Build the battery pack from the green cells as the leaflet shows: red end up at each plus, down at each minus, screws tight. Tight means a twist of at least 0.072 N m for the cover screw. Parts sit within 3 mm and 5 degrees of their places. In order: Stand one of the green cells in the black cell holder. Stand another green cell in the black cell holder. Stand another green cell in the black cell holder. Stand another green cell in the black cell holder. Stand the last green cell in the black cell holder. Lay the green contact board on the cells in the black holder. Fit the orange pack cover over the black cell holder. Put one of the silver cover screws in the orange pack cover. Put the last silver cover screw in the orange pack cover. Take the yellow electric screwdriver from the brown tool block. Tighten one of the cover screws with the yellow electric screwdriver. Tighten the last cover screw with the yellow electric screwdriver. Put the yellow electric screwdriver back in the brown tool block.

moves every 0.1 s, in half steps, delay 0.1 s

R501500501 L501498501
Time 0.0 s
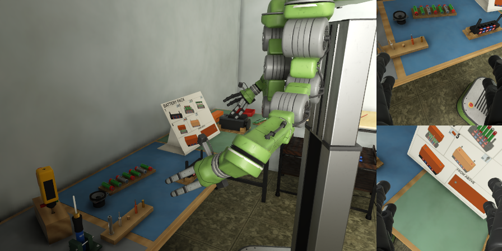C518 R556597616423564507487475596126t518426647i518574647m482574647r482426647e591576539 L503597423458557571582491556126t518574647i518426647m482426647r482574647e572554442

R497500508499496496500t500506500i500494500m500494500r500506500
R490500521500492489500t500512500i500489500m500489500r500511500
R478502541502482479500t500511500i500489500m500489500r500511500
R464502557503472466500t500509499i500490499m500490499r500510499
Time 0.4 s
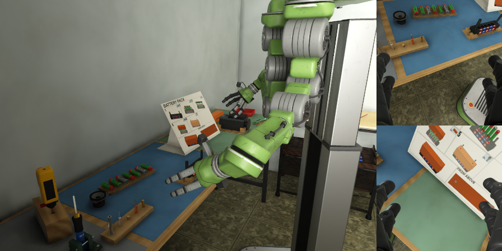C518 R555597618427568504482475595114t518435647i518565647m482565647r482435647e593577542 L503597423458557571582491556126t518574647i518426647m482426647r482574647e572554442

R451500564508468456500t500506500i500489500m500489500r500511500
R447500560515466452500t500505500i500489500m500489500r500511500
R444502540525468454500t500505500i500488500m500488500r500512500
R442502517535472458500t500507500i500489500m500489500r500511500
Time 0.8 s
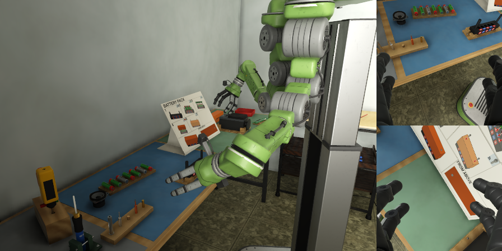C518 R545599630451587495453479586092t518444647i518552647m482552647r482448647e595577564 L503597424458557571582491556126t518574647i518426647m482426647r482574647e572554442

R442502495540478464500t500508500i500489500m500489500r500511500
R445500481544484471500t500508500i500488500m500488500r500512500
R457498475538490482500t500509500i500488500m500488500r500512500
R471498478528494489500t500509500i500488500m500488500r500512500
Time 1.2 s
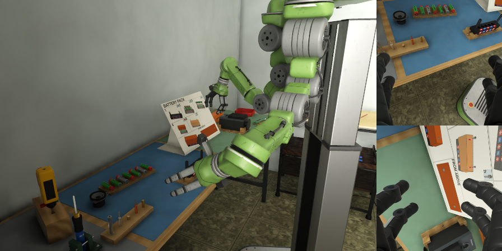C518 R534599629473595515436470571069t518453647i518538647m482538647r482462647e591579569 L502597423458557571582491556126t518574647i518426647m482426647r482574647e572554442

R486498488516498496500t500509500i500488500m500488500r500512500
R496500496t500511500i500488500m500488500r500512500
R503500500500500500500t500512500i500487500m500487500r500513500
Rt500512500i500494500m500494500r500506500
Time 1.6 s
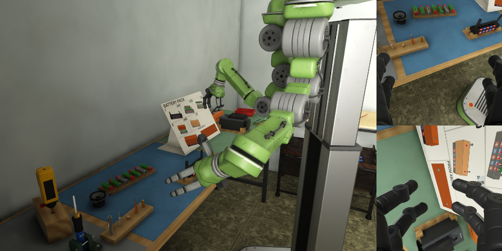C518 R531599627476594524434466566042t518466647i518524647m482524647r482476647e592581566 L503597423458557571582491556126t518574647i518426647m482426647r482574647e572554442

Rt500512500i500494500m500494500r500506500
Rt500513500i500496500m500496500r500504500
Rt500505498i500490497m500490497r500510497
Rt500514494i500475489m500475489r500525489
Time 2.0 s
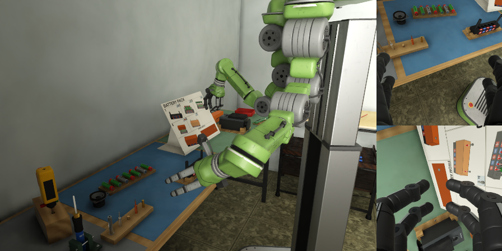C518 R531599627476594524433466566018t518482647i518516647m482516647r482484647e592581566 L503597423458557571582491556126t518574647i518426647m482426647r482574647e572554442

R504500501t500502499i500498499m500498499r500502499
Rt500508498i500493497m500493497r500507497
Rt500497503i500513505m500509503r500491503
Rm500508503r500492503
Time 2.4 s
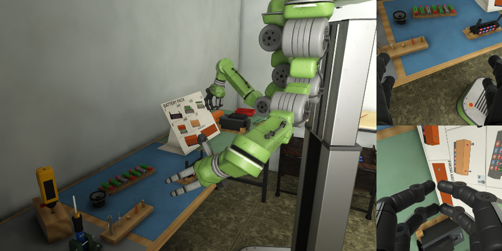C518 R531599627476594524433466566002t518488644i518505643m482507644r482493644e592581566 L503597423458557571582491556126t518574647i518426647m482426647r482574647e572554442

hold
Rt500498501 B501500499
B504503490
B511508476
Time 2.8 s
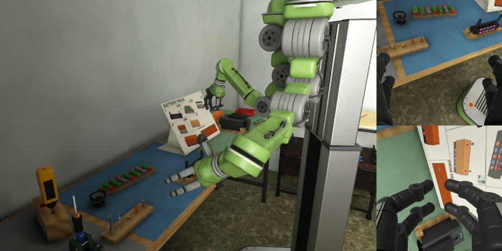C518 R531599627476594524434466567014t518485647i518515646m482515646r482485646e592581566 L502597424458557571582491556126t518574647i518426647m482426647r482574647e572554442

B518514459
B525519445
B530522434
B534524428
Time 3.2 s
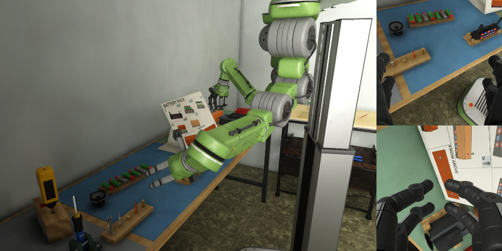C518 R539599632479594527443466574014t518485647i518515646m482515647r482485646e591581564 L484596433467557575589491546126t518574647i518426647m482426647r482574647e558554443

B534524427
B533523429
B529521435
B525517446
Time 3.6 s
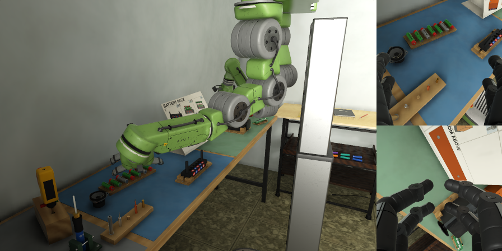C518 R548599636485594531459466584014t518485647i518515646m482515647r482485646e587581559 L454597452484557581596490526126t518574647i518426647m482426647r482574647e530554447

B518513460
B511508476
hold
hold
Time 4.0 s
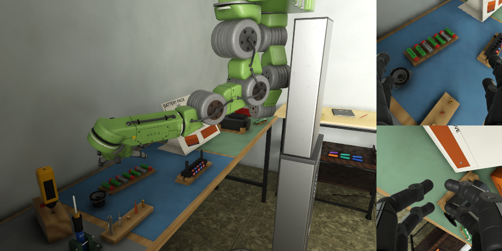C518 R554599638488594532468466588014t518485647i518515646m482515647r482485646e585581556 L442597465492557582598491516126t518574647i518426647m482426647r482574647e514554453

hold
hold
hold
hold
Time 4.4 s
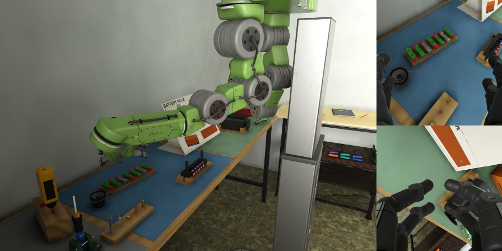C518 R556599637488594532468466588014t518485647i518515646m482515647r482485646e585581556 L444596464491557582598491517126t518574647i518426647m482426647r482574647e514554452

hold
hold
hold
hold
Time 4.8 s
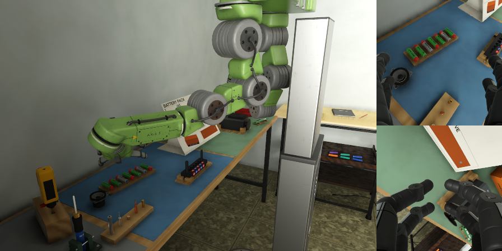C518 R554599638488594532468466588014t518485647i518515646m482515647r482485646e584581556 L443597464492557582598491517126t518574647i518426647m482426647r482574647e514554452

L503502511499508504500t500495500i500505500m500505500r500495500
L502508525496518510500t500490500i500510500m500510500r500490500
L502514545493534518500t500488500i500512500m500512500r500488500
L502520559490546524500t500490500i500511500m500511500r500489500
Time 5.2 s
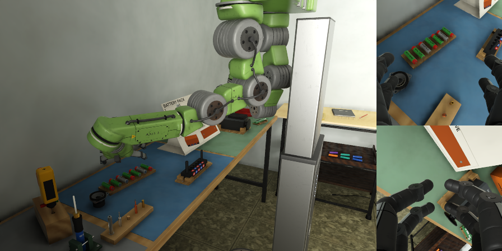C518 R555599637488594532468466588014t518485647i518515646m482515647r482485646e584581556 L443598468496558581600495508117t518566647i518434647m482434647r482566647e514554453

L503524572488556528500t500493500i500511500m500511500r500489500
L506524578487558529500t500495500i500511500m500511500r500489500
L507524579487558529500t500495500i500511500m500511500r500489500
L509524581487558529500t500494500i500511500m500511500r500489500
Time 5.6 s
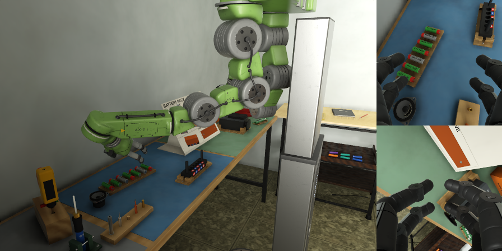C518 R555599637488594532468466588014t518485647i518515646m482515647r482485646e584581556 L444603483514566573594514469093t518556647i518448647m482448647r482552647e509557457

L509526581487558529500t500493500i500511500m500511500r500489500
L509528581488558531500t500492500i500511500m500511500r500489500
L509528581488558531500t500491500i500512500m500512500r500488500
Re500498500 L510528579487558532500t500491500i500512500m500512500r500488500e491530539
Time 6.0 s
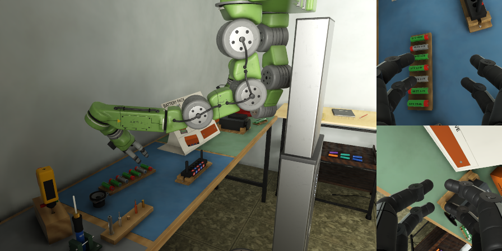C518 R555599638488594532468466588014t518485647i518515646m482515647r482485646e584581556 L446610499527577558568527432071t518547647i518461647m482461647r482539647e506560464

L510530579485558531500t500491500i500512500m500512500r500488500
L511530578485558531500t500490500i500513500m500513500r500487500
L511530575487558529500t500488500i500512500m500512500r500488500
L512534572488558531500t500488500i500506500m500506500r500494500
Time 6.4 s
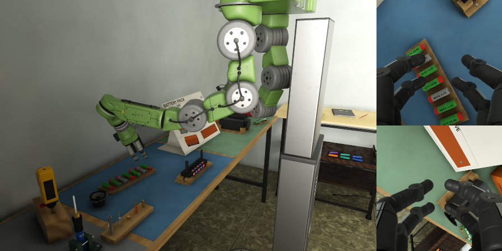C518 R555599638488594532468466588014t518485647i518515646m482515647r482485646e585581556 L448616515529588537528529408044t518535647i518475647m482475647r482525647e504566473

L510538571487558532500t500487500i500505500m500505500r500495500
L510538568487558532500t500496499i500506498m500506498r500494498
L512538564485558531500t500486495i500522491m500522491r500478491
L510540560485558531500t500495500i500501500m500501500r500499500
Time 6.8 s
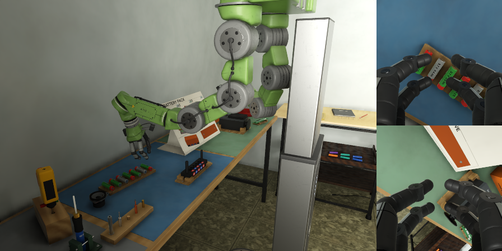C518 R555599638488594532468466588014t518485647i518515646m482515647r482485646e585581556 L449625529520596517482521404023t518523646i518484646m482484646r482516646e505570482

L510542554487556529500t500492498i500508497m500508497r500492497
L509540547488550528500t500502502i500489504m500490504r500510504
L507532533491538522500
L505520520494526514500
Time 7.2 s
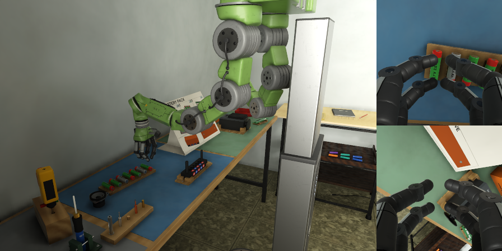C518 R555599638488594532468466588014t518485647i518515646m482515647r482485646e585581556 L451633540504600502445504417012t518516645i518488645m482488645r482512645e507574489

L504510507498514507500r500504501
hold
Lm500499500
hold
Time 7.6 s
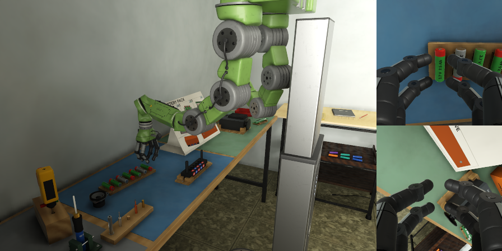C518 R555599638488594532468466588014t518485647i518515646m482515647r482485646e585581556 L451636541500600500437500422020t518518646i518482646m482483647r482518647e509576490

hold
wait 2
L501498496
hold
hold
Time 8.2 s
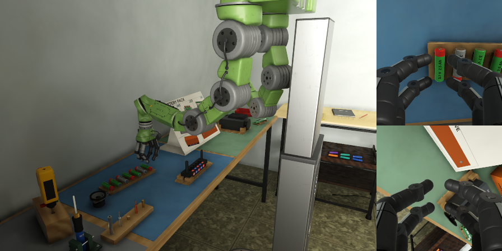C518 R555599638488594532468466588014t518485647i518515646m482515647r482485646e585581556 L451635541500600500438500422020t518518646i518482646m482482647r482518647e509576490

L501498499
hold
L500504500
L500516500
L497528500499498501500
L497538500
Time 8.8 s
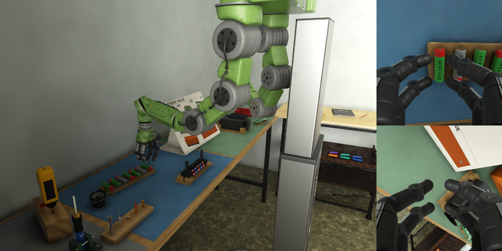C518 R555599638488594532468466588014t518485647i518515646m482515647r482485646e585581556 L451637541500600500438500422020t518518646i518482646m482482647r482518647e509576490

L499538499
L501530499
L501520499
L501516499
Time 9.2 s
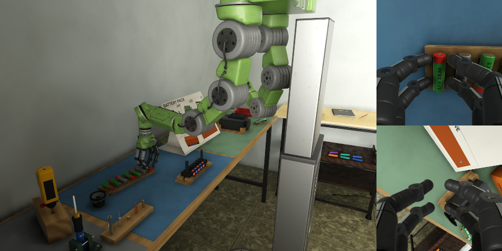C518 R555599638488594532468466588014t518485647i518515646m482515647r482485646e585581556 L450644542500600499438499421020t518518646i518482646m482482647r482518647e509577491

L501514499t500495500i500505500m500505500r500495500
hold
L501508496t500495500i500505500m500505500r500502501
L501508496501500499500t500494497i500510496m500510496r500491496
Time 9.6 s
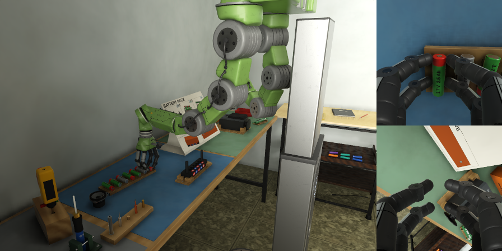C518 R555599638488594532468466588014t518485647i518515646m482515647r482485646e585581556 L450646542499600500438499421015t518515647i518484647m482484647r482514646e509577491

Lt500480490i500529485m500529484r500472485
Lt500469481i500543470m500543470r500458471
Lt500467479i500546466m500546466r500455468
Lr500456468
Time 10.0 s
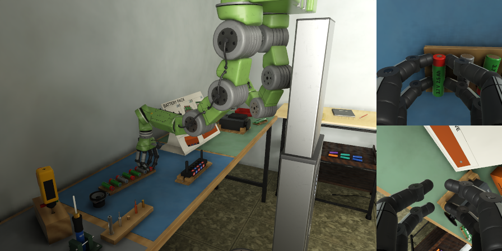C518 R555599638488594532468466588014t518485647i518515646m482515647r482485646e585581556 L450646542498600500438499421012t518513646i518486646m482486646r482513645e509577491

Lr500457469
L503504497t500469480
L503502497
L503496497
L503492497
L503482497
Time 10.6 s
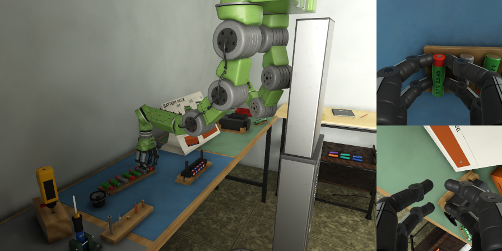C518 R555599638488594532468466588014t518485647i518515646m482515647r482485646e585581556 L450646542498600500438499421011t518512645i518486646m482486646r482512645e509577491

L503472497
L506456503503494497500
L513442510507486490500
L522434520512476480500
